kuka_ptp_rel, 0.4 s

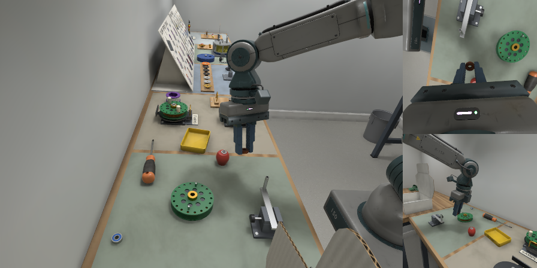R joints 9 15 -9 102 15 74 45, 480 -77 971, -10 26 -96, 94 35 0, 20. Torso joints 400. Camera 615 439 1348, -4 -83 -55, -100 1 6

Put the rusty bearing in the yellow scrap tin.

PTP_REL {A1 4.34, A2 4.42, A3 -2.49, A4 -3.52, A5 8.21, A6 1.67, A7 5.35}
GRIP(9.8)
